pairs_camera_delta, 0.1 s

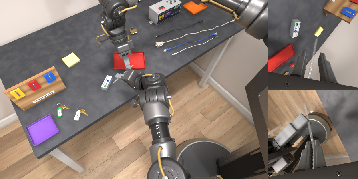R -26 -95 826, 25 78 58, -26 -52 81, 5. L -57 -48 834, -65 -18 74, -59 -50 -64, 24. Camera 888, 0 -52 -86

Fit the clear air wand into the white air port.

R: position x=+0 y=+0 z=+0 grip=-5 | L: position x=-2 y=-1 z=+3 rotation rx=+0.0 ry=+0.2 rz=-0.1
